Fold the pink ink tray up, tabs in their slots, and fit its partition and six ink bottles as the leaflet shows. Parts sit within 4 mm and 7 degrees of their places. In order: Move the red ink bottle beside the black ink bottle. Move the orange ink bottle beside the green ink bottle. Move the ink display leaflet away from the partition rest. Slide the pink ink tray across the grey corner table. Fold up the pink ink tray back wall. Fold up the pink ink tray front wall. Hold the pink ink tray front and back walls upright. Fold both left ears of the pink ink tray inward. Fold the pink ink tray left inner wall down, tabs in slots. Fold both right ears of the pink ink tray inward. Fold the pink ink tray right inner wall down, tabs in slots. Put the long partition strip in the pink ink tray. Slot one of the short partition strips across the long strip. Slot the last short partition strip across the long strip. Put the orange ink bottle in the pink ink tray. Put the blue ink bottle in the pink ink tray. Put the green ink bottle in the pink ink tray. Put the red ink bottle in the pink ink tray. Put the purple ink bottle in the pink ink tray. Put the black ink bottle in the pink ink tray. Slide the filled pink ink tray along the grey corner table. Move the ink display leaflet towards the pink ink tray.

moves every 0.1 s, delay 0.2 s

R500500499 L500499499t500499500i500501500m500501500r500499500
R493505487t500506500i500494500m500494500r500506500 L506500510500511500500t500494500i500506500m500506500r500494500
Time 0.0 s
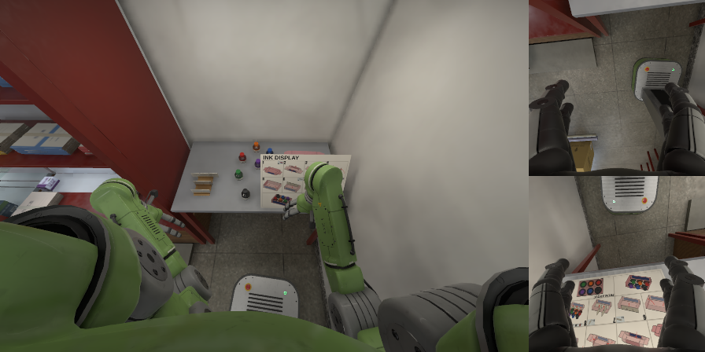C555 R540659314500600500401500512126t518426647i518574647m482574647r482426647e552622242 L405665304500600500599500487126t518574647i518426647m482426647r482574647e455629251

R481513467t500512500i500489500m500489500r500511500e506506471 L514500528500529500500t500488500i500512500m500512500r500488500e494493508
R474526455t500511500i500489500m500489500r500511500 L521500540500542500500t500489500i500512500m500512500r500488500e492489513
R473539456t500509499i500490499m500490499r500511499e508512478 L524500542501546500500t500491500i500511500m500511500r500489500e492488516
R475548458t500506500i500489500m500489500r500511500e508508484 L527501541501547500500t500494500i500511500m500511500r500489500e494492518
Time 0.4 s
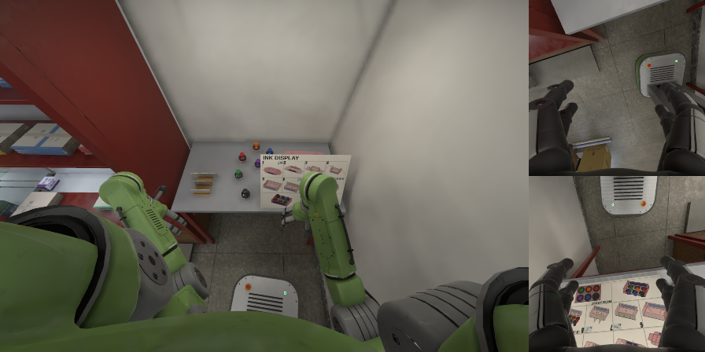C555 R535663306500600500401500513114t518435647i518565647m482565647r482435647e553623237 L409666311500600499593500462114t518565647i518435647m482435647r482565647e453629253

R475550458t500505500i500489500m500489500r500511500e511502483 L529500542501547500500t500495500i500511500m500511500r500489500e495493520
R475548455t500506500i500488500m500488500r500512500 L531502540501547499500t500495500i500511500m500511500r500489500
R474544451t500507500i500489500m500489500r500511500 L534502537501546499500t500493500i500511500m500511500r500489500
R472538448t500508500i500489500m500489500r500511500 L539504529501546499500t500492500i500511500m500511500r500489500
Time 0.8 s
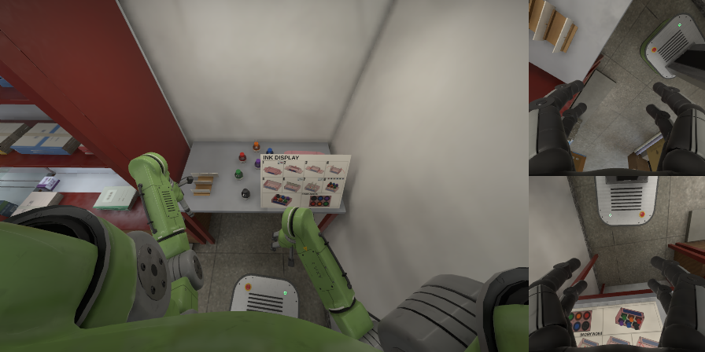C555 R525681289502600499401502512094t518443647i518553647m482553647r482447647e560627225 L419666329499600499550499414093t518557647i518448647m482448647r482552647e451624261

R471534446t500508500i500495500m500495500r500505500 L543506521501547500500t500491500i500512500m500512500r500488500
R472528448t500508500i500495500m500495500r500505500 L546509511501547500500t500491500i500512500m500512500r500488500
R476523453t500509500i500496500m500496500r500504500 L547513502501546499500t500491500i500505500m500505500r500495500
R483514467t500499500i500499500m500499500r500501500 L546518496501546499500t500492500i500505500m500505500r500495500e509502488
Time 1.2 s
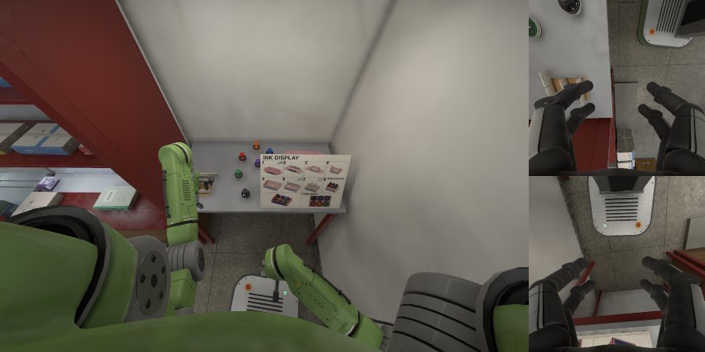C555 R513697268501600500401501513073t518453647i518542647m482542647r482458647e574632222 L435668340499600499486499401070t518547647i518461647m482461647r482539647e451623267

R492506484t500507499i500485498m500485498r500516498 L544522495500546499500t500490500e507504489
R497501496t500503500i500498500m500498500r500501500 L542525498500546499500t500497500i500508499m500508499r500492499e506507495
Rt500505500 L541527503500546499500t500487497i500522494m500522494r500478494
L538527509501545499500t500497500i500500499m500500499r500500499
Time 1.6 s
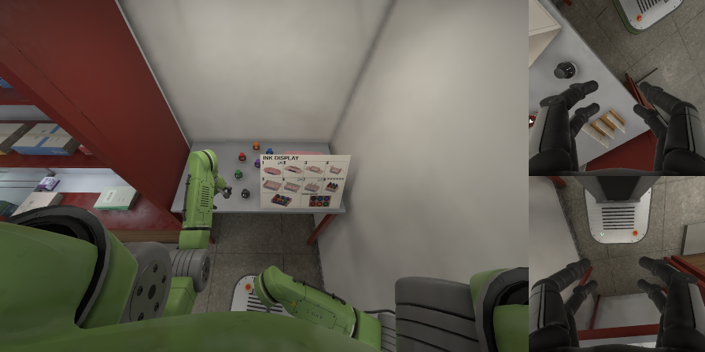C555 R508702257501600500401501513059t518459646i518534646m482534646r482466646e578634228 L454676340499600499429499430053t518536647i518467647m482467647r482533647e455624264

Rr500497500e502513499 L535527514501544499500t500498500i500494501m500494501r500506501
Re502515499 L524520513501532499500
L511509506500515499500
L502501501
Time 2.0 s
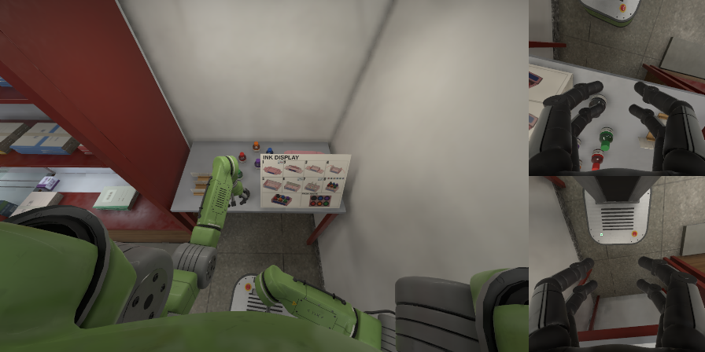C555 R508701257500600500401500512059t518462647i518537647m482537647r482462647e578634228 L469687344499600500401499486044t518531646i518471646m482471646r482529646e457626267

hold
Re502511500 L499499499501500500500
hold
hold
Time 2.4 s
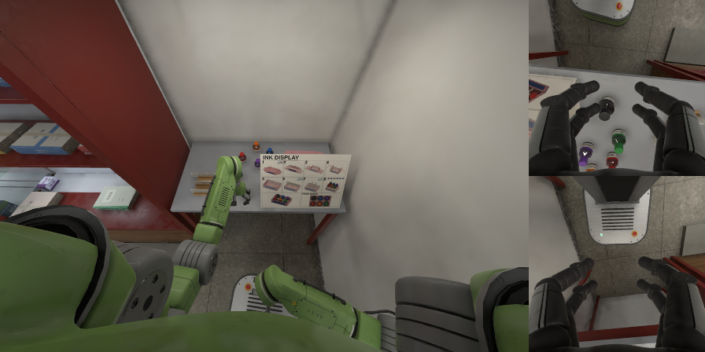C555 R507701257500600500401500513060t518462647i518537647m482537647r482462647e578634228 L470688345500600499400500493048t518532647i518468647m482468647r482532647e458627269

B505504499
B512510497
B522517495
L497502503 B530522494
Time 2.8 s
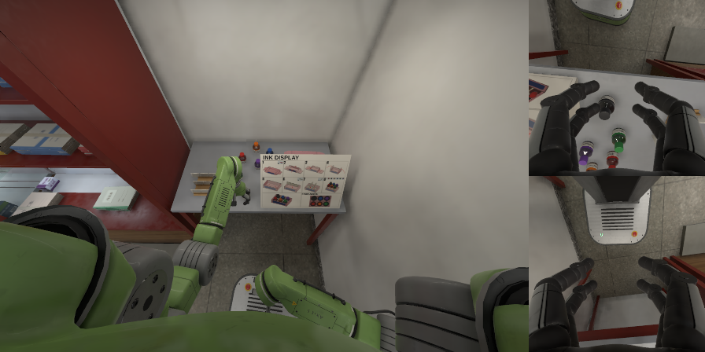C555 R507701258500600500401500513060t518462647i518537647m482537647r482462647e578635229 L470688345500600500400500493048t518532647i518468647m482468647r482532647e457627269

B537528492
B543533491
R499500501500500500500 B549537489
B554540489
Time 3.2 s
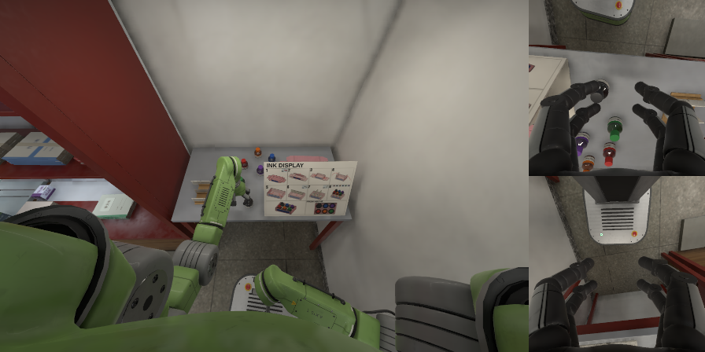C555 R507701258500600500401500513060t518462647i518537647m482537647r482462647e579635227 L470688345500600500400500493048t518532647i518468647m482468647r482532647e459627267

R500500500 B556542488
B557543488
B557543488
B555542488
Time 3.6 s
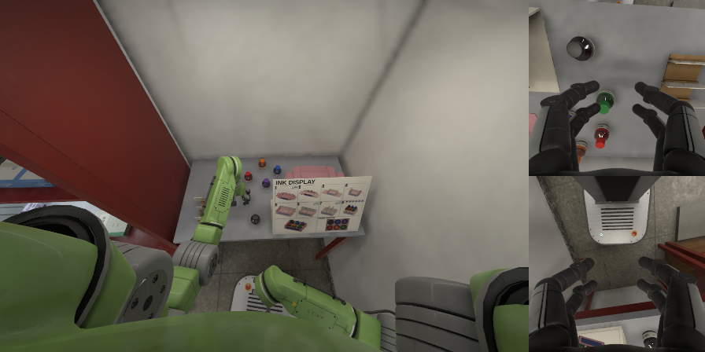C555 R507701257500600500401500512060t518462647i518537647m482537647r482462647e580635226 L470688345500600500400500493048t518532647i518468647m482468647r482532647e459627266

B552540489
B548536489
B543532491
B536527492
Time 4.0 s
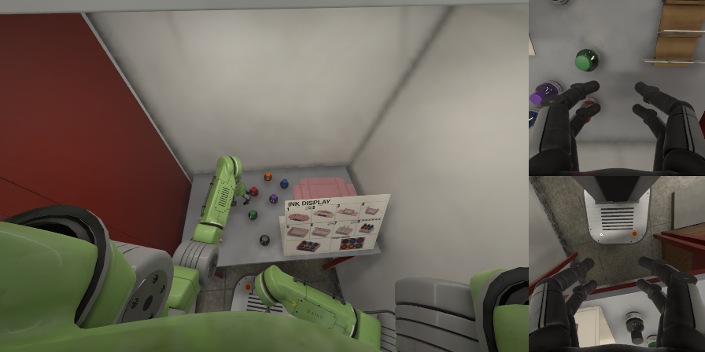C555 R508701257500600500401500513060t518462647i518537647m482537647r482462647e581635225 L471688344500600500400500493048t518532647i518468647m482468647r482532647e460627265

B528522494
B520515495
B511509498
hold
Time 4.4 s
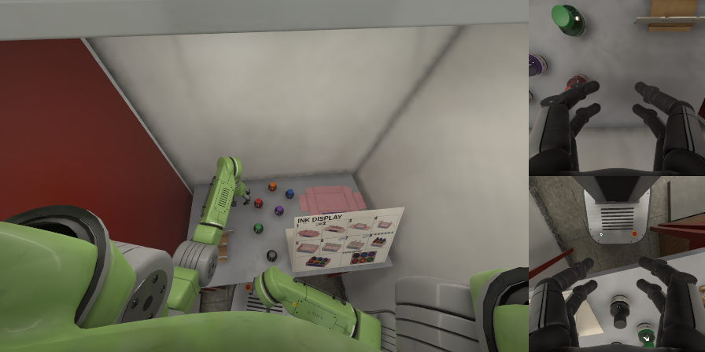C556 R508701256500600500401500513060t518462647i518537647m482537647r482462647e580635225 L471688343500600500400500493048t518532647i518468647m482468647r482532647e459626265

hold
hold
hold
hold
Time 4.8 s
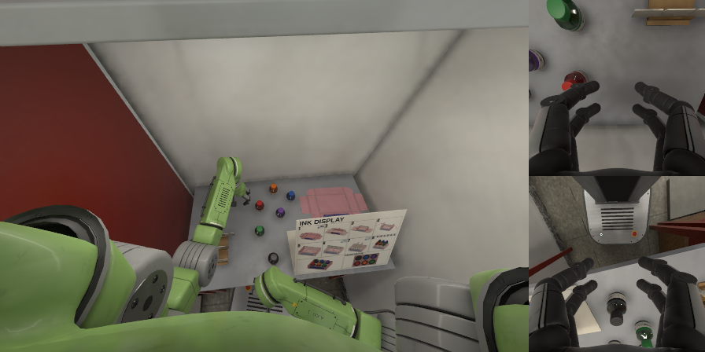C555 R508701257500600500401500512060t518462647i518537647m482537647r482462647e579635228 L471688344500600500400500493048t518532647i518468647m482468647r482532647e458627268

hold
hold
hold
hold
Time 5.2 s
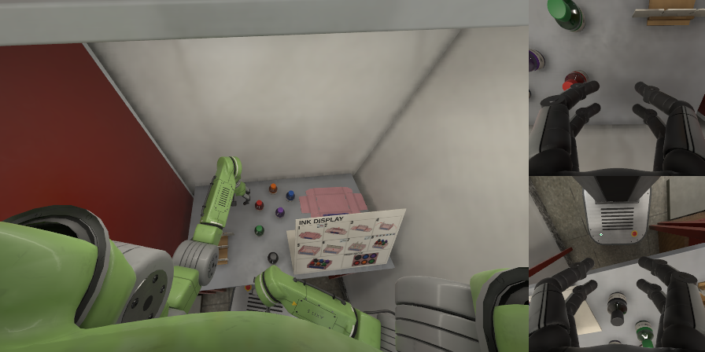C555 R507701257500600500401500513060t518462647i518537647m482537647r482462647e579635228 L470688345500600500400500493048t518532647i518468647m482468647r482532647e458627268

hold
R503500499 L524510507
R504500499500501500500 L548520515
R504500500 L558524518
